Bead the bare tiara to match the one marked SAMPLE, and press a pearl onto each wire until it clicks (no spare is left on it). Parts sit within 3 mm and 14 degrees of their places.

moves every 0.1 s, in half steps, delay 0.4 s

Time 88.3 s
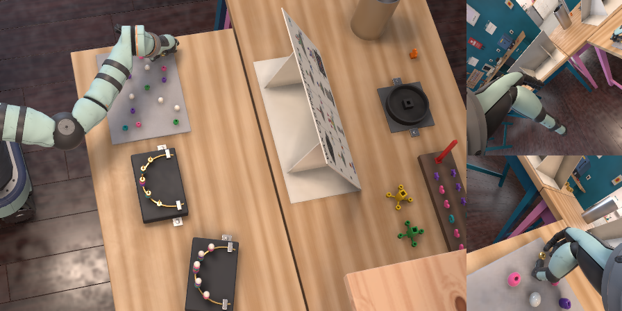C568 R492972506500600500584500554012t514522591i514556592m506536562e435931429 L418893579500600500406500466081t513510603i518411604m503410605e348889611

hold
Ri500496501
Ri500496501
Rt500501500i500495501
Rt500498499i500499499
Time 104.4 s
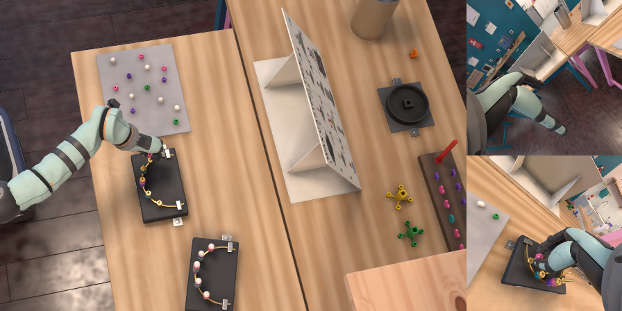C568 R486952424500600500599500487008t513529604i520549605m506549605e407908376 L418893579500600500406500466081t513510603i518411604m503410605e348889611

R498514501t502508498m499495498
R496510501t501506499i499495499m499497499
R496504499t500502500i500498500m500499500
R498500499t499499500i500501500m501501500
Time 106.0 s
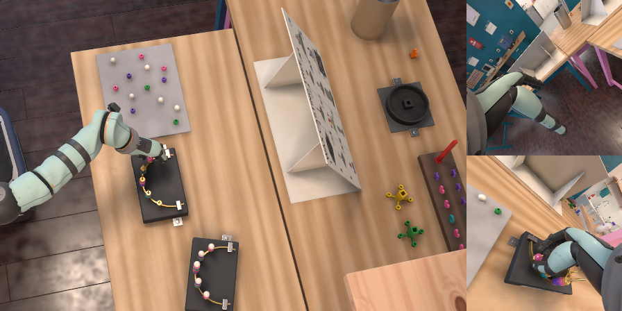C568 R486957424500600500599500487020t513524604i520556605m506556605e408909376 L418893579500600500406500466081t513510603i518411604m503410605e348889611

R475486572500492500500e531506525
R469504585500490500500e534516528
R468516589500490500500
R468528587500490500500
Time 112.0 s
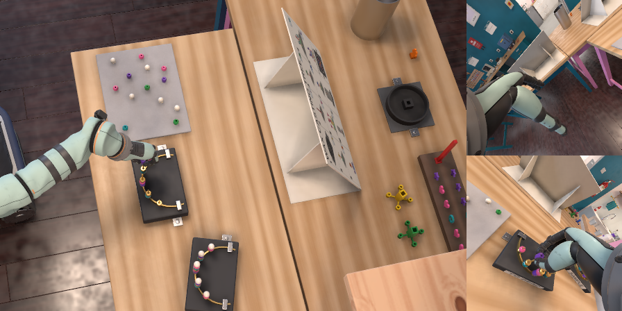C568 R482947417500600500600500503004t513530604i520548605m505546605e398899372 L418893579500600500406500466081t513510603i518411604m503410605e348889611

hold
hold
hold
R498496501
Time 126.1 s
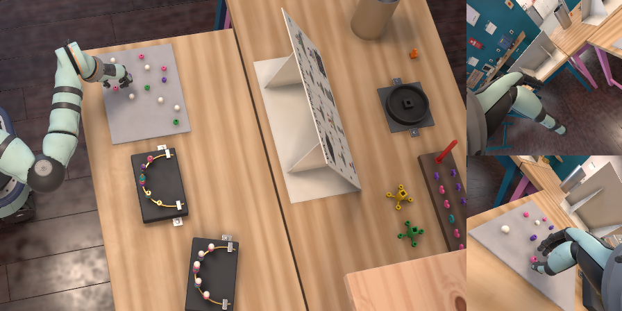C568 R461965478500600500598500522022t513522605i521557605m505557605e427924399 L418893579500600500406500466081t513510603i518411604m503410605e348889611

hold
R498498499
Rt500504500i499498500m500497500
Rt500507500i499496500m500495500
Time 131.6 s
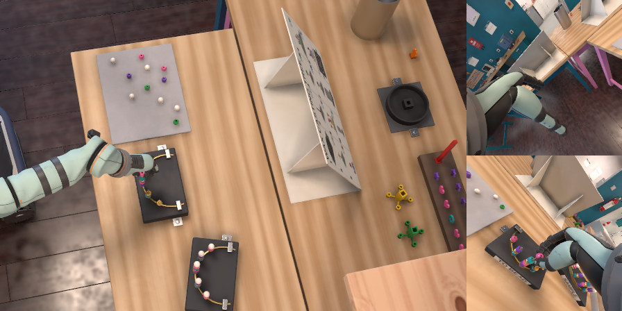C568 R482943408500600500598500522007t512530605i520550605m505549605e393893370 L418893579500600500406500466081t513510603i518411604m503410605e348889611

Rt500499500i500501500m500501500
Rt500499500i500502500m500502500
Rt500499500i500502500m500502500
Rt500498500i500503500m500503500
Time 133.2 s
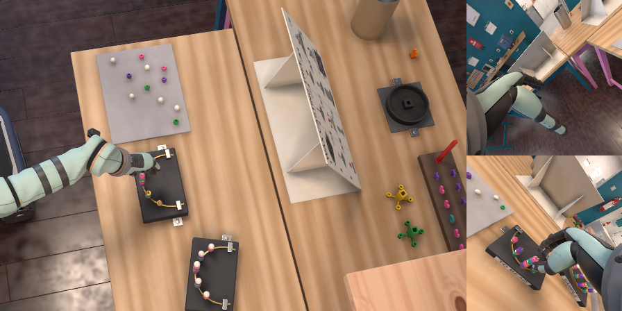C568 R482940411500600500598500522021t512522605i520556605m505556606e394895371 L418893579500600500406500466081t513510603i518411604m503410605e348889611

R510518600500492500500
R510520600500492500500e565540552
R510524600502492499500
R511526598502492499500
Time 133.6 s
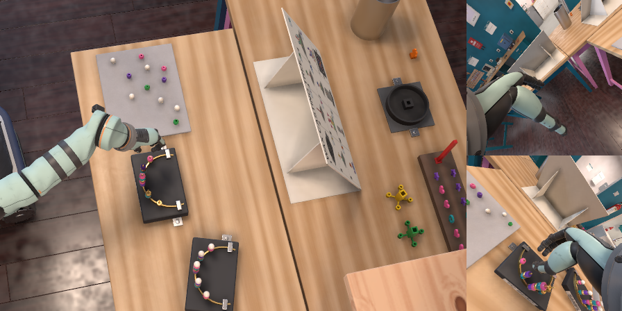C568 R485940429500600500596500527021t512522605i520556605m505556606e408906376 L419893579500600500406500466081t513510603i518411604m503410605e348889611

R511530596501492498500
R510532596501492498500
R510532594500492500500
R511534590500494500500
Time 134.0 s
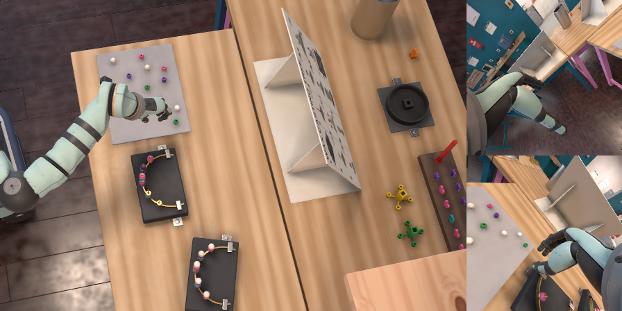C568 R488946451500600500595500533021t512522605i520556605m505556606e421914388 L418893579500600500406500465081t513510603i518411604m503410605e348889611

R508534579501494498500
R506530564
R504524540502498499500
R503516521502498499500
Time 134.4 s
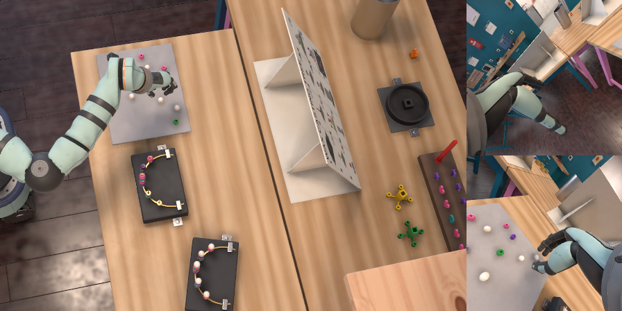C568 R491953473499600500592501538021t512522605i520556605m505556606e430922404 L418893579500600500406500465081t513510603i518411604m503410605e348889611

R500508508
R498502501
hold
hold
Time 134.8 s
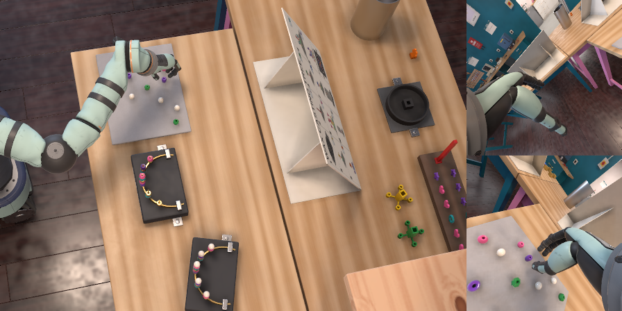C568 R493960485500600500591500541021t512522605i520556605m505556606e433926413 L418893579500600500406500466081t513510603i518411604m503410605e348889611

hold
hold
R499496498
R499496496
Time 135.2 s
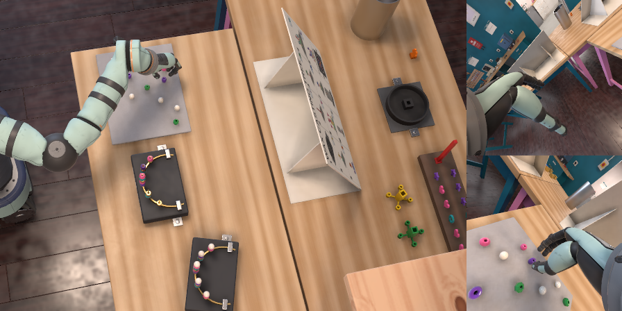C568 R493961486500600500591500541021t512522605i520556605m505556606e433926413 L418893579500600500406500466081t513510603i518411604m503410605e348889611

hold
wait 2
R498508499
R498520499
R498524499
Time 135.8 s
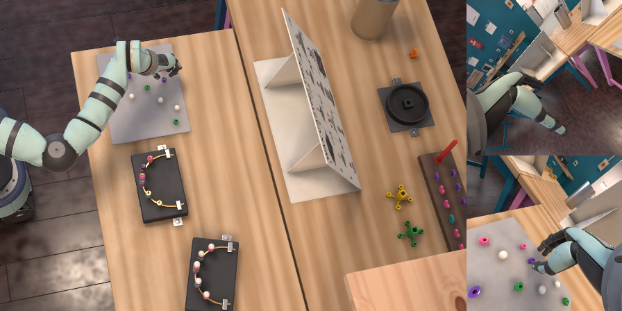C568 R493961486500600501591500541021t512522605i520556605m505556606e433926412 L418893579500600500406500466081t513510603i518411604m503410605e348889611

R498524499
R496518499
R499510498
hold
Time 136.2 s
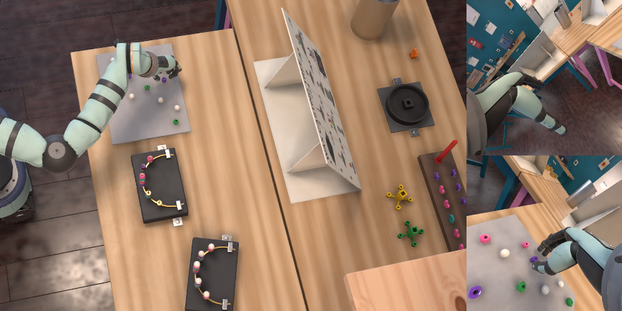C568 R493965486500600500591500541021t512522605i520556605m505556606e433928413 L418893579500600500406500466081t513510603i518411604m503410605e348889611

R498498499
Rt500504500i500498500m500497500
Rt500507500i500496500m500494500
Ri500496500
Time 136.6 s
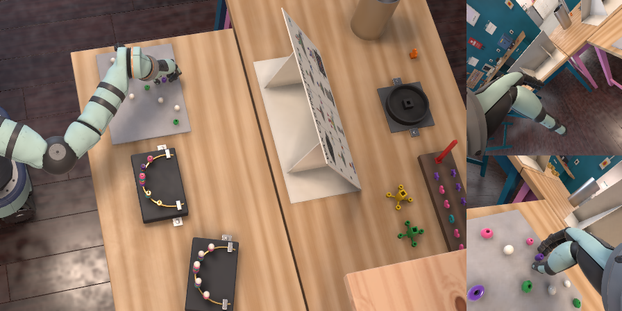C568 R493968486500600500591500541021t512522605i520556605m505556606e432930412 L418893579500600500406500466081t513510603i518411604m503410605e348889611

Rt500506499i500496500m500494499
Rt500506499i500495500m500494499
Rt500505500m500495500
Rt500499500i500495500m500501500
Rt501503498i499499499m500499499
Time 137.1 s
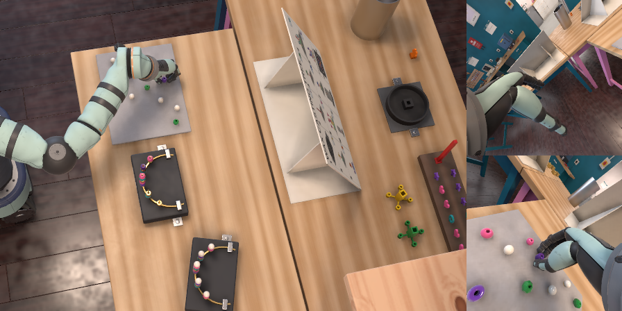C568 R493968486500600500591500541010t512529605i520552605m505550605e432930412 L418893579500600500406500466081t513510603i518411604m503410605e348889611

Rt501508497i499498499m500497498
Rt501509497
hold
Rt500506498i499497499
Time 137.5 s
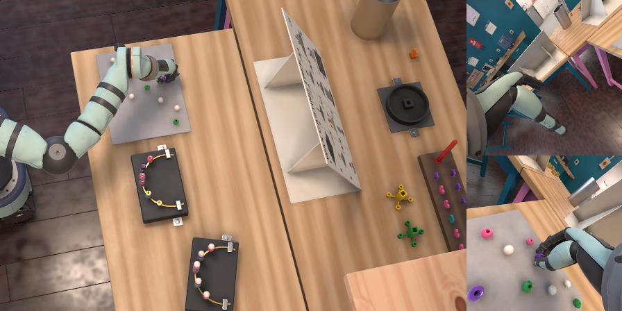C568 R493968486500600500591500541007t512529605i521549606m505549605e432930412 L418893579500600500406500466081t513510603i518411604m503410605e348889611

hold
hold
R497482495
R497466489
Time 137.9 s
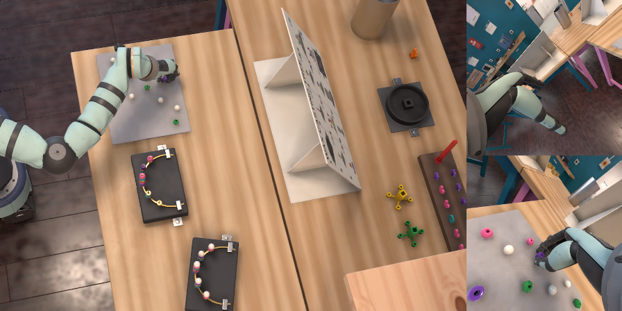C568 R493968486500600500591500541006t513531604i520550605m505548605e432930412 L418893579500600500406500466081t513510603i518411604m503410605e348889611

R495454465
R491448440
R490444421
R491442411t500508497i499496498m500496498
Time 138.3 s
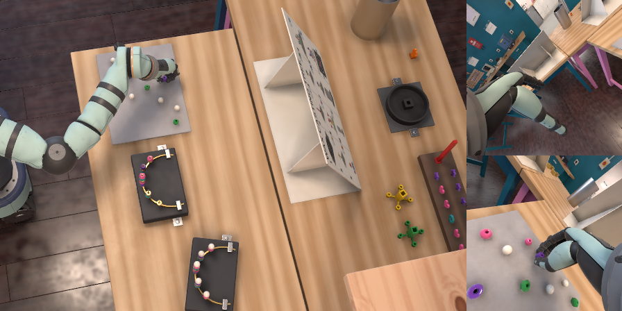C568 R493965485500600501591500541006t513531604i520550605m505548605e432928411 L418893579500600500406500466081t513510603i518411604m503410605e348889611

R492442407i499495498
R490446406t500509497m500495498
R490448404
R491450402
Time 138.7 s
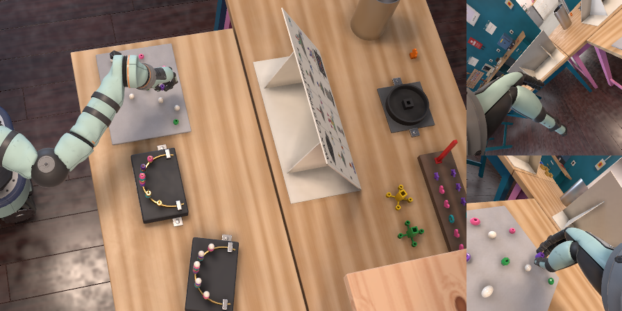C568 R492953469501600501591499541005t513531604i520550605m505548605e427921398 L418893579500600500406500466081t513510603i518411604m503410605e348889611

R490454400
R490458400
R490464400
R488470397
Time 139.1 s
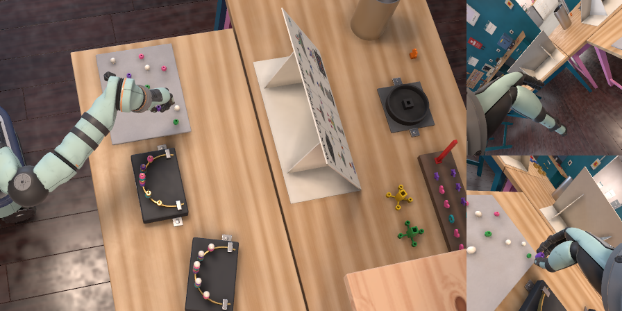C568 R490942447500600501591499541005t513531604i520550605m506548605e418913385 L418893579500600500406500466081t513510603i518411604m503410605e348889611

R489480394
R489492396
R489516408
R492538423
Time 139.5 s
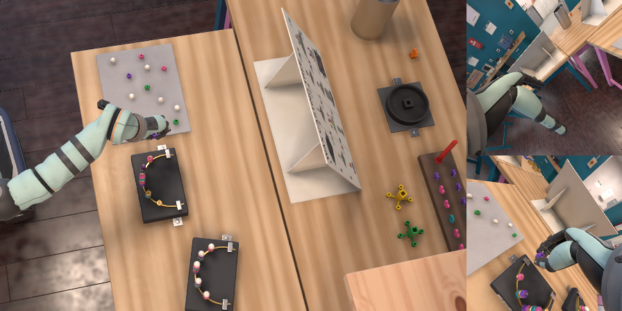C568 R488935425500600501591499541005t513531604i520550605m506548605e405904375 L418893579500600500406500466081t513510603i518411604m503410605e348889611

R493548448
R494546476
R496532493
R496516499
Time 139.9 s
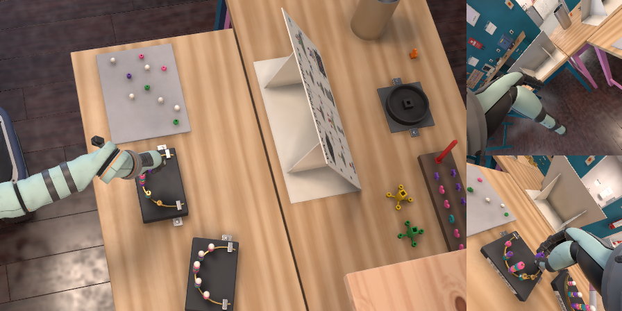C568 R486939404500600501591499541005t513531604i520550605m506548605e396897371 L418893579500600500406500466081t513510603i518411604m503410605e348889611

R496506501
R498498501498500499500
hold
hold
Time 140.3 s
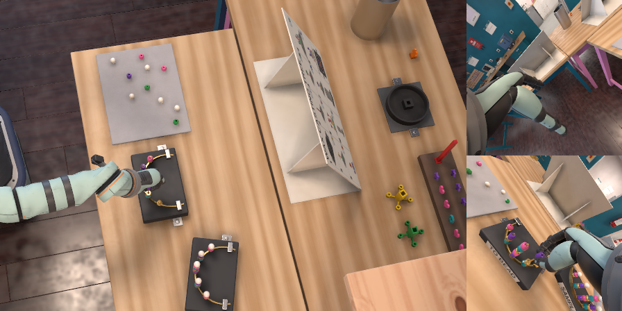C568 R486947401500600501591500541005t513531604i520550605m506548605e395897370 L418893579500600500406500466081t513510603i518411604m503410605e348889611

hold
hold
R495496503
hold
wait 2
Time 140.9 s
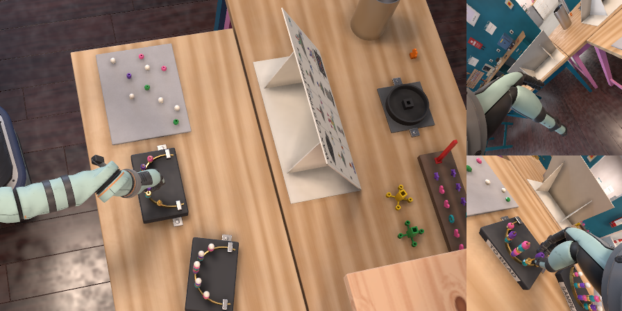C568 R486947401500600500591500541005t513531604i520550605m506548605e395897370 L418893579500600500406500466081t513510603i518411604m503410605e348889611

R496498499
R494502498
R494504498
R496506499
R498508499t499508497i500496499
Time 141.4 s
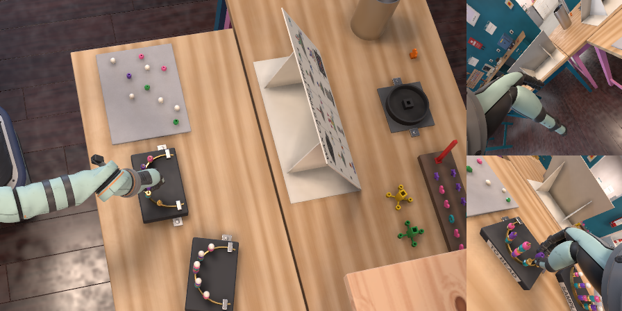C568 R486947401500600500591500541005t513531604i520550605m506548605e395897370 L418893579500600500406500466081t513510603i518411604m503410605e348889611

R498512501
R496516501
R496516501t499506498i499497499m499496498
R498510501t500502500i500499500m500499500
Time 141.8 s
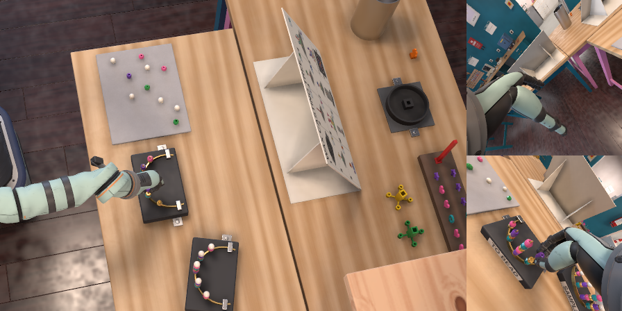C568 R486950400500600500591500541005t513531604i520550605m506548605e395897370 L418893579500600500406500466081t513510603i518411604m503410605e348889611

Rt500499500i500501500m500501500
R496498499i500502500
Rt500498500i500503500m500502500
Rt500498500i500503500m500503500
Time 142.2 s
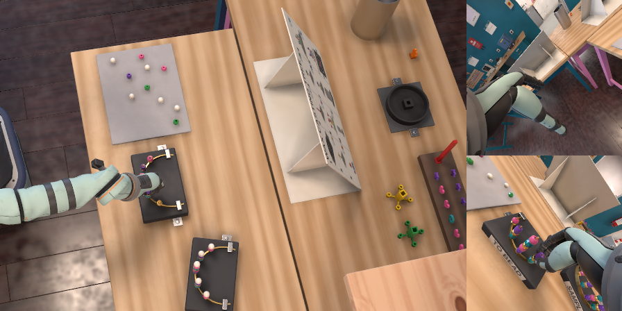C568 R486953401500600500591500541006t512531604i520550605m505548605e395898370 L418893578500600500406500466081t513510603i518411604m503410605e348889611

Rt500494500i500506500m500507500
Ri500504500m500507500
Rt501495500m500505500
R498494501
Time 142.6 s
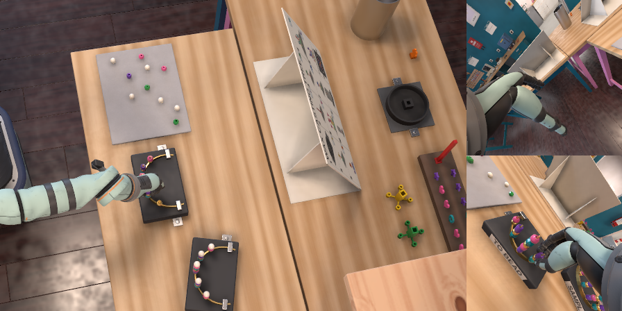C568 R486954400500600500591500541010t512529604i521553605m506550605e395898370 L418893579500600500406500466081t513510603i518411604m503410605e348889611

R498480501
R496464501
R497438505
R497416512t500499500
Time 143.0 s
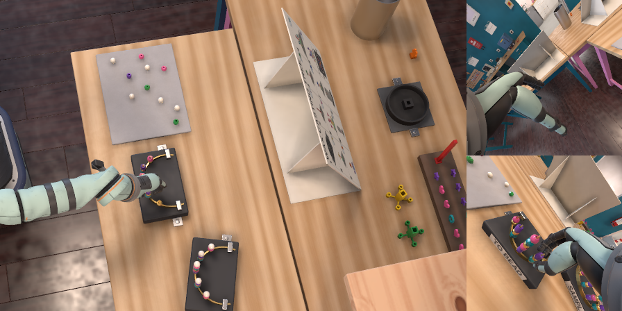C568 R486954400500600500591500541021t513523604i521557605m506557605e395898370 L418893579500600500406500466081t513510603i518411604m503410605e348889611

R498408531500498500500
R502414554
R504438578500496500500
R505462597e559534528
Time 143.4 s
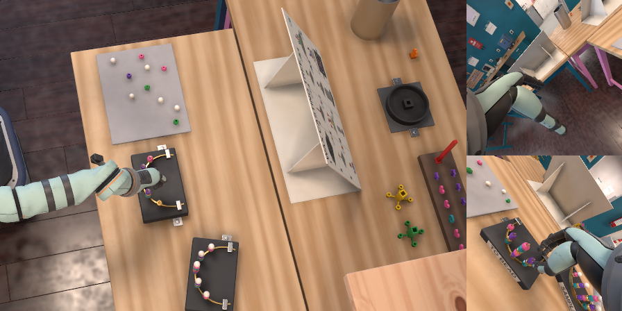C568 R486941402500600500591500541021t513523604i521557605m506557605e394896370 L418893578500600500406500466081t513510603i518411604m503410605e348889611

R505484605500496500500
R505502607500494500500
R503516604502494499500
R503524604502494499500
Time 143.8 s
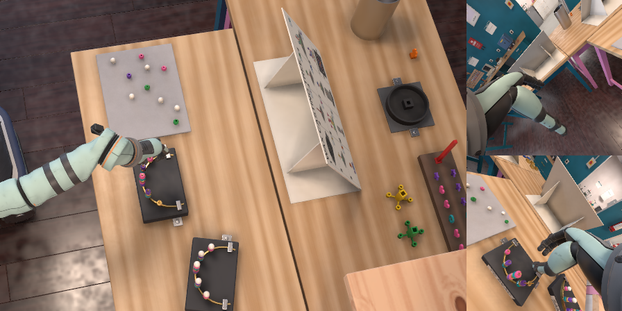C568 R487928418500600500590500543022t513522604i521557605m506557605e403902374 L418893578500600500406500466081t513510603i518411604m503410605e348889611

R504530602500494500500
R505534599500496500500
R505538599501496498500
R505544597501496498500
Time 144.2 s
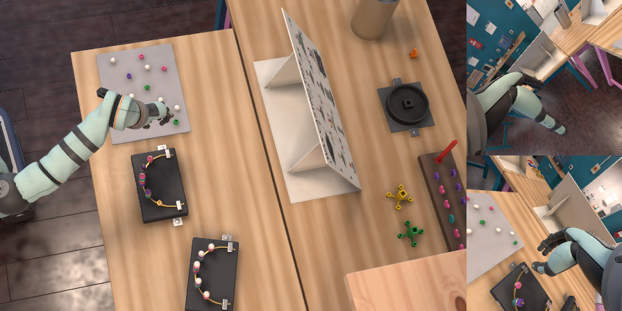C568 R489931442500600500588500547022t513522604i521557605m506557605e416909383 L418893579500600500406500465081t513510603i518411604m503410605e348889611

R504546594502494499500
R504548592
R503552590501496498500
R503554588500496500500
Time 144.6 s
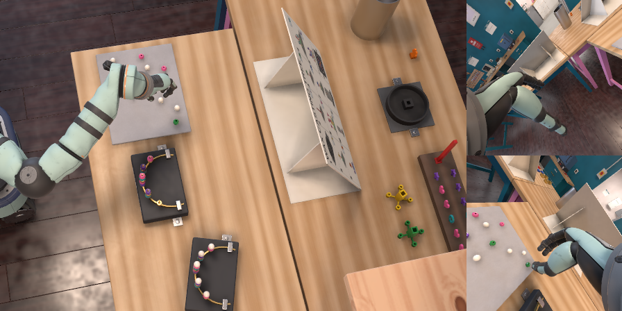C568 R491940464500600499587501550022t513522604i521557605m506557605e426916396 L418893579500600500406500465081t513510603i518411604m503410605e348889611

R502550577500496500500
R502544561501496498500
R502534540
R500524523
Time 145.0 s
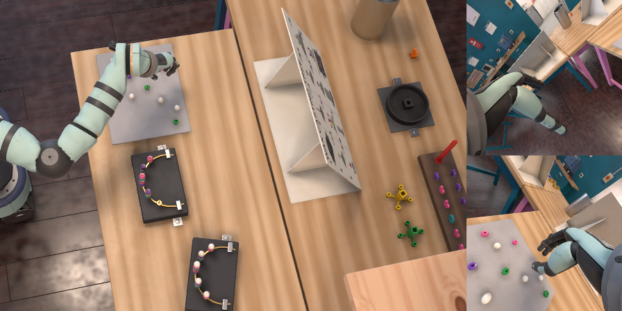C568 R492952484499600500585501553022t513522604i521557605m506557605e433923411 L418893579500600500406500465081t513510603i518411604m503410605e348889611

R498512508
hold
hold
R498496499
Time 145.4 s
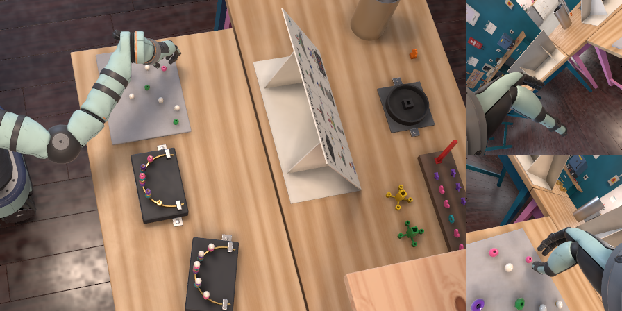C568 R493961495500600500584500554022t513522604i521557605m506557605e435928419 L418893579500600500406500466081t513510603i518411604m503410605e348889611

hold
hold
hold
R499496496
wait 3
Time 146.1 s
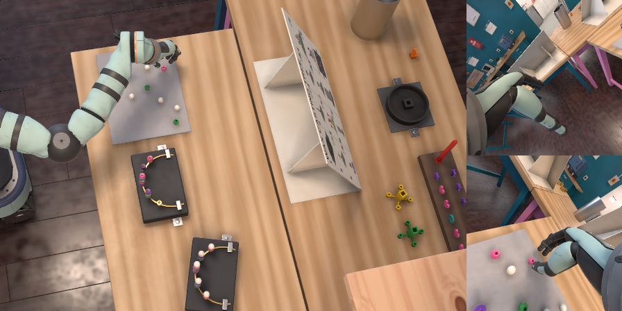C568 R493961495500600500584500554022t513522604i521557605m506557605e434928419 L418893579500600500406500466081t513510603i518411604m503410605e348889611

R496510499
R496522499
R498524499
R498524499
R498518499
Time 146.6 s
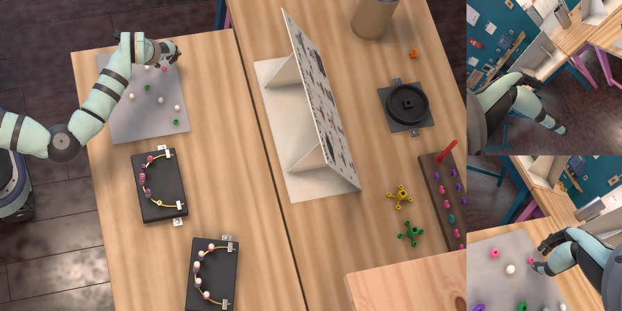C568 R493961495500600500584500554022t513522604i521557605m506557605e434929419 L418893579500600500406500466081t513510603i518411604m503410605e348889611

R498510499
hold
hold
Rt500502500i499498500m500497500
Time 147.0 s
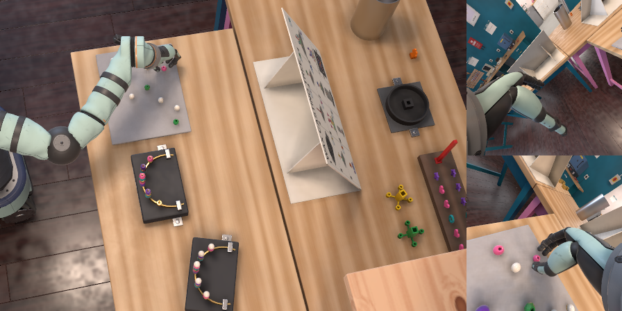C568 R493968495500600500584500554022t513522604i521557605m506557605e434932419 L418893579500600500406500466081t513510603i518411604m503410605e348889611

R499498498t500504500i499495500m500495500
hold
Ri500495500m500495500
Rt500503500i500495500m500495500
Ri500495500m500495500
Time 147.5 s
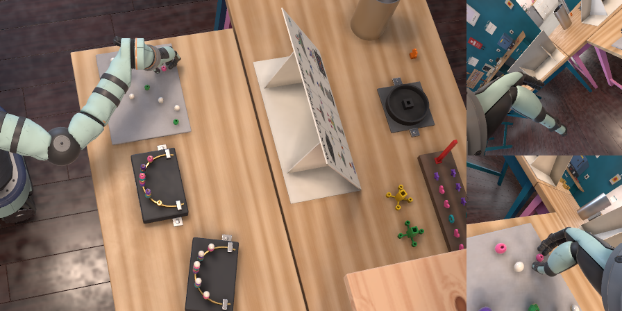C568 R493969495500600500584500554020t513523604i520556605m506556605e434932419 L418893579500600500406500466081t513510603i518411604m503410605e348889611

Rt500503501i500495500m500495500
Rt500498501i500494500m500499500
Rt500502499i500498499m500499499
Rt500507497i499498498m499497498
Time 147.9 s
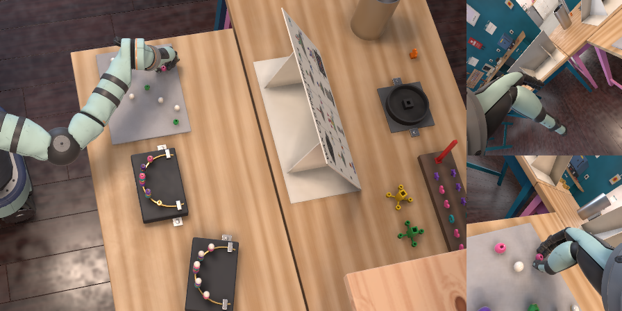C568 R493969495500600500584500554011t513526604i520550606m506550605e434932419 L418893579500600500406500466081t513510603i518411604m503410605e348889611

Rt501511496i499498498m499496498
Rt501510497
Ri499496499m500496498
hold
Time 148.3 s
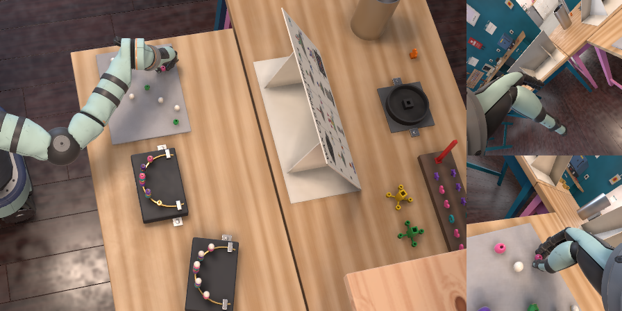C568 R493969495500600500584500554009t513526605i520547606m506548605e434932419 L418893579500600500406500466081t513510603i518411604m503410605e348889611

Ri499495499
R498494499
R497482497
R497470489
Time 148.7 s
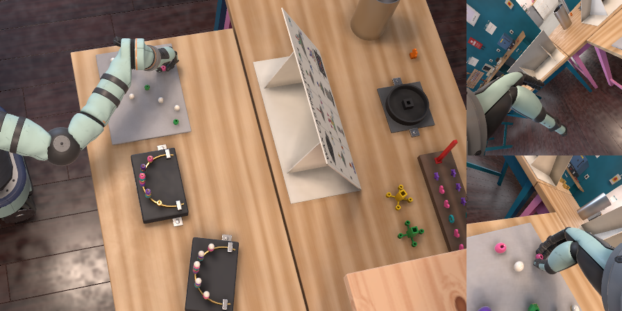C568 R493969495500600500584500554007t513528604i520548605m505547605e434932419 L418893579500600500406500466081t513510603i518411604m503410605e348889611

R497460464
R498452439
R499450419
R498450406
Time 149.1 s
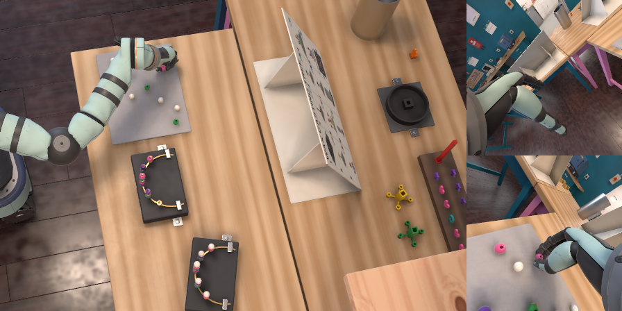C568 R493967494500600500584500554007t513528604i520548606m505547605e434931418 L418893579500600500406500466081t513510603i518411604m503410605e348889611

R499452402
R500454401
R498456398
R498458400
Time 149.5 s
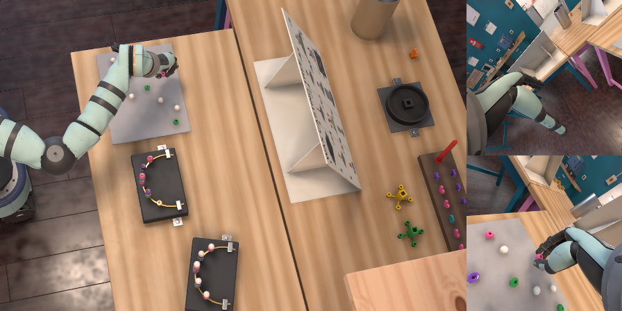C568 R493957480501600500584500554007t513528604i520548606m505547605e430925405 L418893579500600500406500466081t513510603i518411604m503410605e348889611

R498460400
R498464398
R499468396
R499472396
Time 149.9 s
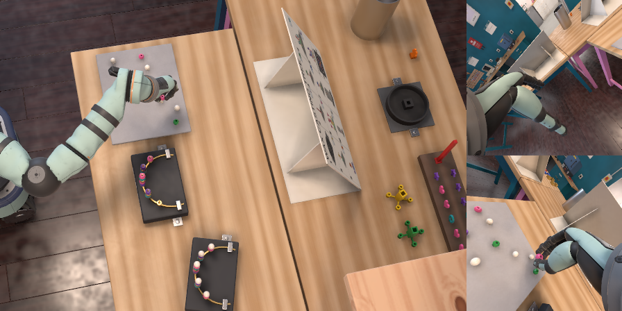C568 R493947458501600500584499554007t513528604i520548606m505547605e422918390 L418893579500600500406500466081t513510603i518411604m503410605e348889611

R499476396
R497482394
R497492394
R498504398
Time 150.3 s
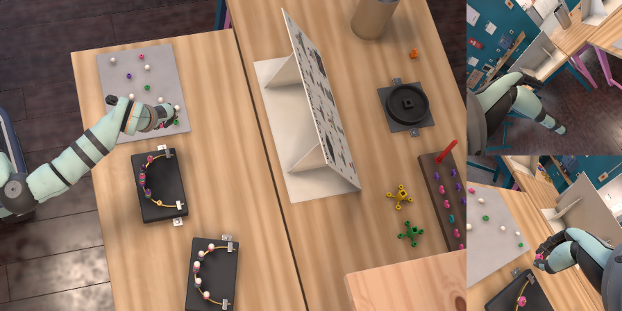C568 R493940435500600500584500554007t513528604i520548606m505547605e413912380 L418893579500600500406500466081t513510603i518411604m503410605e348889611

R498526408
R496544422
R497548449
R496546476
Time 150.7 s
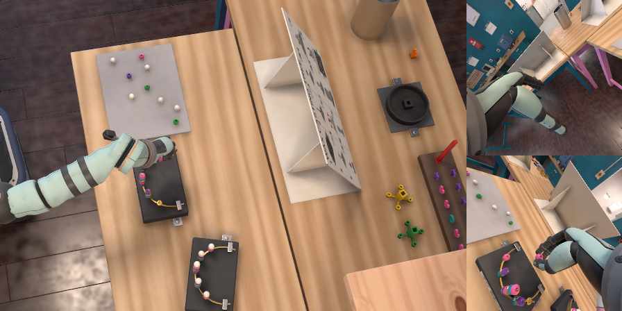C568 R493938411500600500584500554007t513528604i520548606m505547605e405908374 L418893579500600500406500466081t513510603i518411604m503410605e348889611

R496532493
R496516499
hold
hold
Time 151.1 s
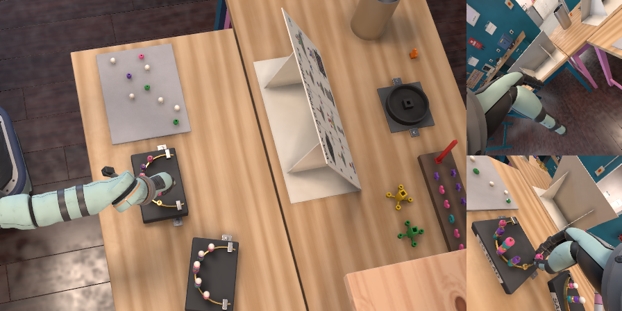C568 R493948396500600500584500554007t513528604i520548606m505547605e402910372 L418893578500600500406500466081t513510603i518411604m503410605e348889611

hold
hold
hold
hold
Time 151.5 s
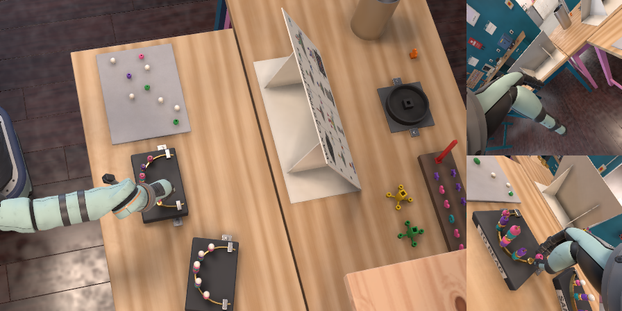C568 R493952396500600500584500554007t513528604i520548606m505547605e402910371 L418893579500600500406500466081t513510603i518411604m503410605e348889611

R497496503i499495498m500497499
hold
R496496501
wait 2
R498498501
R498500501
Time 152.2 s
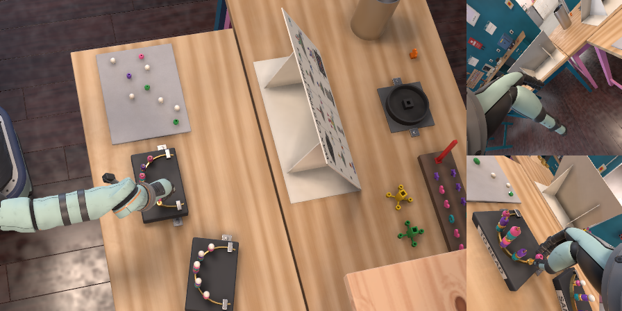C568 R493952396500600500584500554007t513528604i520548605m506548605e402910371 L418893579500600500406500466081t513510603i518411604m503410605e348889611

R496504499
R496506499
R498508501
R498512501
R496514501
